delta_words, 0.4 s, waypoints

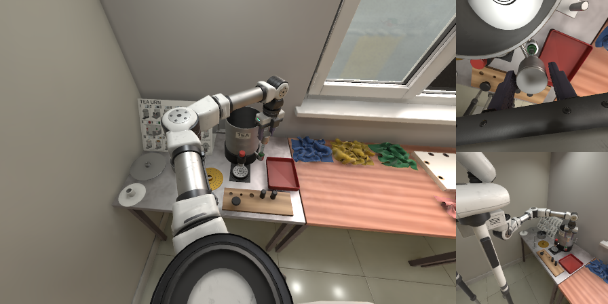R 170 502 551, 0 100 0, 88 0 47, 49. Base. Camera 743, 0 74 67, 100 0 0

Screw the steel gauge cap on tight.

R near 1 ccw 47
